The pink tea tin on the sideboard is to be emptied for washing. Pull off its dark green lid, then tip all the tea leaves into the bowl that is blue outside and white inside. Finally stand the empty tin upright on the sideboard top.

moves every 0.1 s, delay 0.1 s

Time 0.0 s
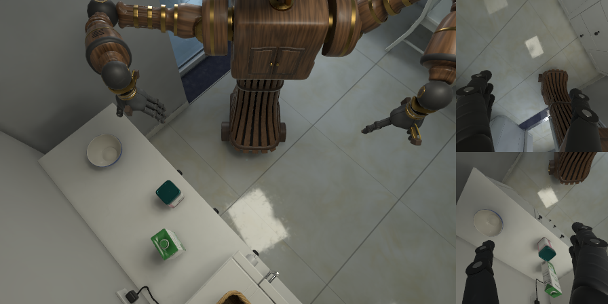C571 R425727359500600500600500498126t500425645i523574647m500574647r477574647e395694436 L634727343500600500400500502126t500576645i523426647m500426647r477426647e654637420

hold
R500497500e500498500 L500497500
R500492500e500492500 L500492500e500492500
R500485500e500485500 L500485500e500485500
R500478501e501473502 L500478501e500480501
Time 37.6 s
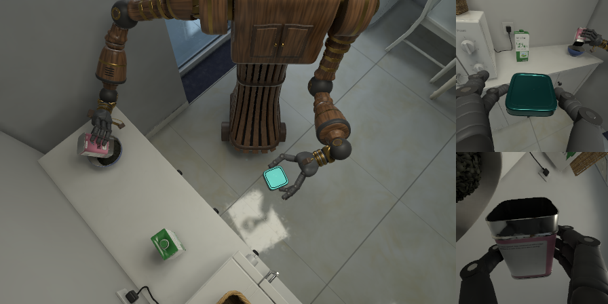C571 R368770348495487401568427506068t500451645i523536647m500537647r477537647e404716457 L544757311412534467465500594074t500546645i523423645m500454646r477423645e596768410

R512498484502494483500
R513499483503494483500
R514501482504495483500
R515501482504495483500
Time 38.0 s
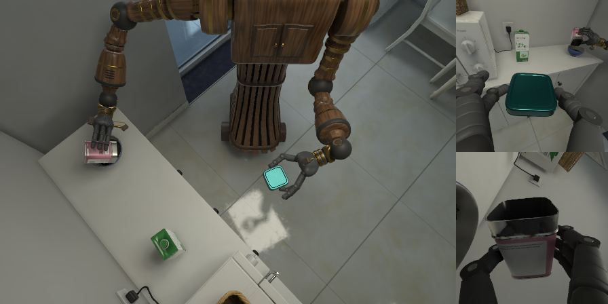C571 R373769341501491400545411508068t500451645i523536647m500537647r477537647e403716454 L544757311412534467465500594074t500546645i523423645m500454646r477423645e596768411

R516502485504495483500
R517502486505496483500
R518503484505496483500
R519504482505496483500
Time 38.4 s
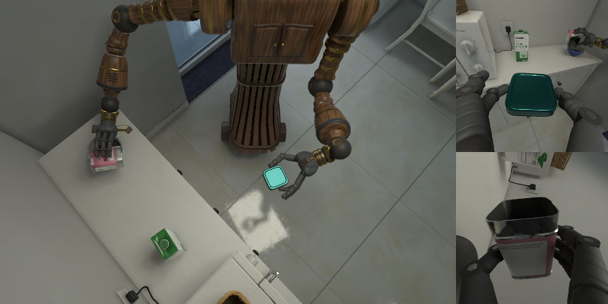C571 R380771335506497400520402504068t500451645i523536647m500537647r477537647e404719453 L544757312412534467465500594074t500546645i523423645m500454646r477423645e596768411

R519505483506496483500
R518504486506497483500
R517504488505497482500
R517504489505497482500
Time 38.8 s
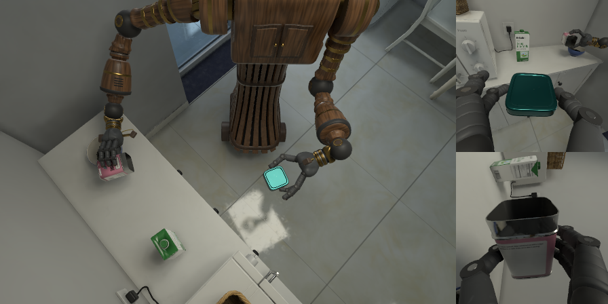C571 R388773327511503401494400497068t500451645i523536647m500537647r477537647e406723451 L544757311412534467465500594074t500546645i523423645m500454646r477423645e596768411

R517504491506498483500
R517504492506498483500
R516505492506498482500
R517505492506498482500
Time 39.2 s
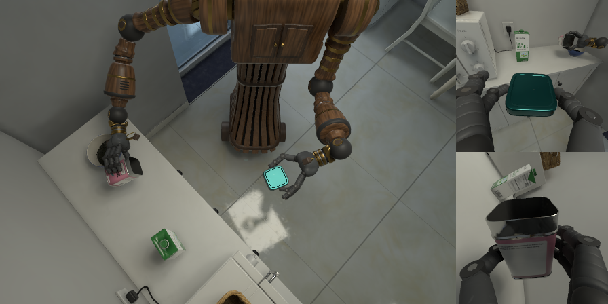C571 R396776322516507402465407487068t500451645i523536647m500537647r477537647e408728449 L544757311412534467465500594074t500546645i523423645m500454646r477423645e596768411

R518505493506499483500
R517505494506499483500 L500499501
R516506494506499483500 L499499500
R516507494506500482500 L499500499
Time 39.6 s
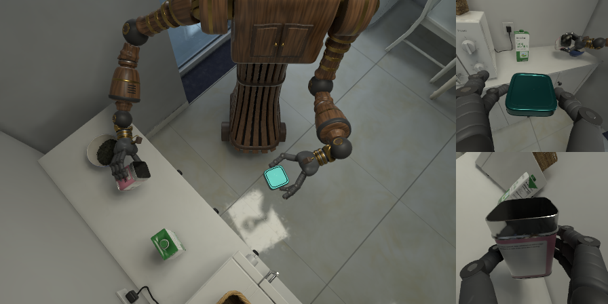C571 R403778319520511403445419480068t500451645i523536647m500537647r477537647e410731448 L544757311412534467465500594074t500546645i523423645m500454646r477423645e596768411

R517507494506500482500
R517507495506500483500
R517507496506500483500
R517508496507500482500
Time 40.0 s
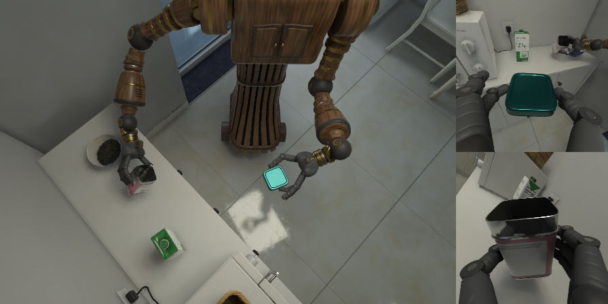C571 R410782316523514404426439473068t500451645i523536647m500537647r477537647e414737447 L544757311412534467465500594074t500546645i523423645m500454646r477423645e596768411

R517508495507500482500
R517508495506500483500
R515510496506500483500
R514511497507500483500
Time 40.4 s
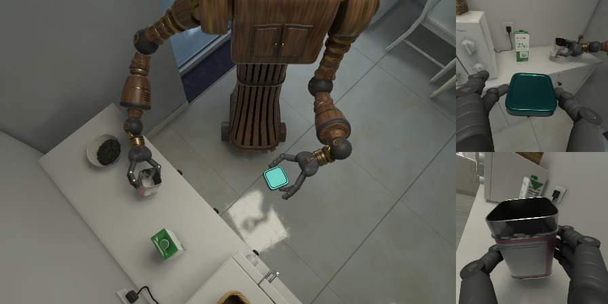C571 R418786313527516405412463469068t500451645i523536647m500537647r477537647e418742446 L544757311412534467465500594074t500546645i523423645m500454646r477423645e596768411

R513514499507501483500
R512517498507501484500 L500499501
R510519497507500487500 L501500499
R507518497505500492500
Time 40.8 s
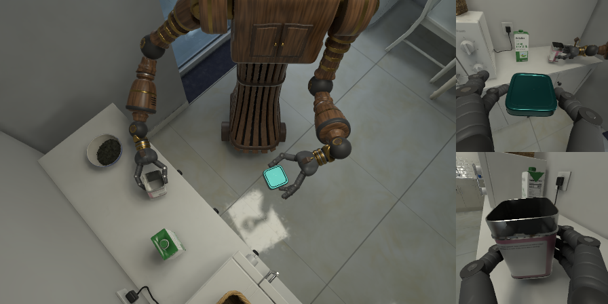C571 R423792313530518406406490468068t500451645i523536647m500537647r477537647e424748444 L544757312412534467465500594074t500546645i523423645m500454646r477423645e596768411

R503513499503500496500
R501507500502500498500
hold
L500499501
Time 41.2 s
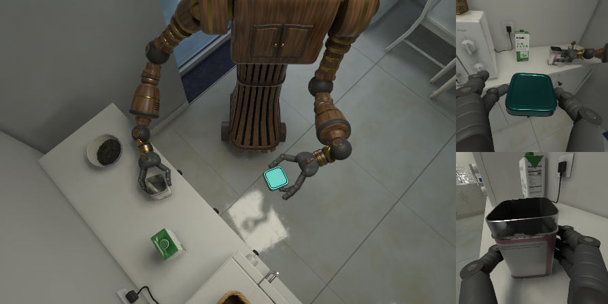C571 R426798312532521408405500467068t500451645i523536647m500537647r477537647e427751441 L544757311412534467465500594074t500546645i523423645m500454646r477423645e596768411

hold
R499500501
R500500501
R500499502t500521498i500489498m500489498r500489498 L500499501
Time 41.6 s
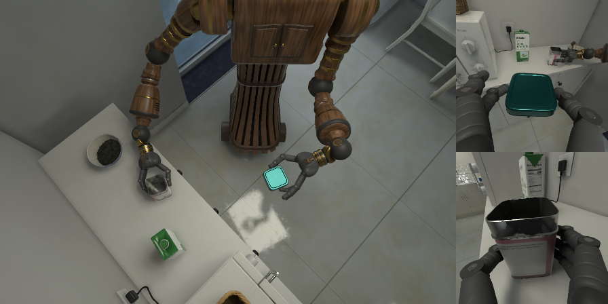C571 R426799311532521408406500467068t500451645i523536647m500537647r477537647e427751441 L544757311412534467465500594074t500546645i523423645m500454646r477423645e596768411

Rt500507500i500496500m500496500r500496500 L499500498503499501500
Rt500499500i500501500m500501500r500501500 L497502494506498501500
Rt500498500i500502500m500502500r500502500 L495504488510497501500
Rt500497500i500503500m500503500r500503500 L494506484514496502500
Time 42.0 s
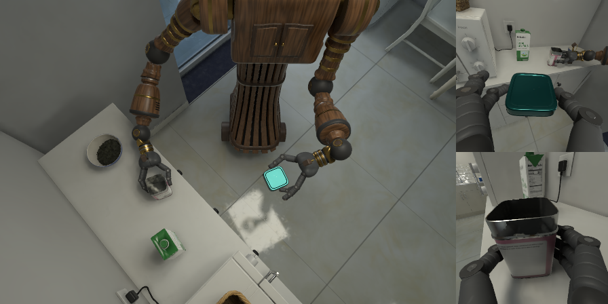C571 R426799312532521408405500467070t500450645i523537647m500537647r477537647e427751441 L544758310412535467463496593074t500546645i523423645m500454646r477423645e595767409

Rt500496500i500504500m500504500r500504500 L493506483517495502500
R500499501t500488500i500517500m500516500r500516500 L493506483518495502500
R499499503t500482500i500524500m500524500r500523500 L494506482518495502500
R499498505499500499500t500481501i500528500m500528500r500528500 L495507482518494501500
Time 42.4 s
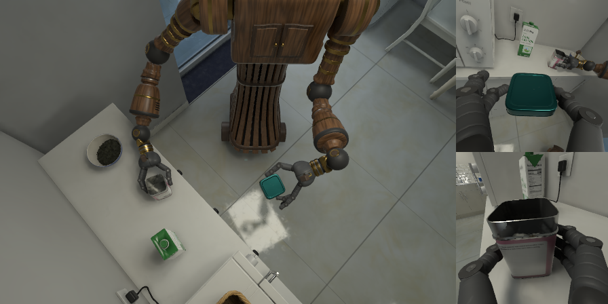C571 R425798312532521408405500467086t500443645i523547647m500547647r477547647e427750442 L540761302413541471457469585074t500546645i523423645m500454646r477423645e592763399

R497496510499500498500i500520499m500520499r500520499 L495506482518494501500
R495493517499500498500t500493500 L494505483518494502500
R493489523498501497500t500498499i500503499 L494505484518495502500
R492485529497502495500 L493504487517495501500
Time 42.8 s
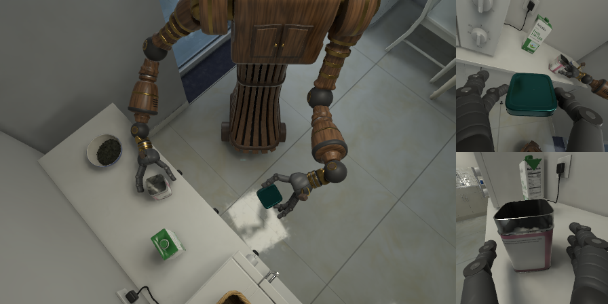C571 R423796318532519407405502468125t500427646i523571647m500570647r477570647e423746448 L537764293414546476452446569074t500546645i523423645m500454646r477423645e591758389

R494480528497501494500t500500499 L493503487517494501500
R499478522497500495500 L494503486518494501500
R504474516497499495500 L494504486518494501500
R509470513496498495500 L493504488518494501500
